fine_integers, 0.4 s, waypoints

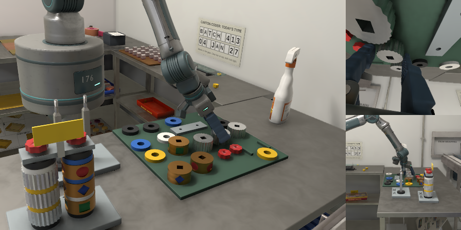R 726 3 43, 34 49 -80, -75 66 9, 64. Camera 1083 -844 477, -48 78 -41, 83 55 7
72568,344,4340,-10286,23500,4471,6394

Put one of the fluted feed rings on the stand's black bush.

72552,313,4308,-10282,23505,4482,4495
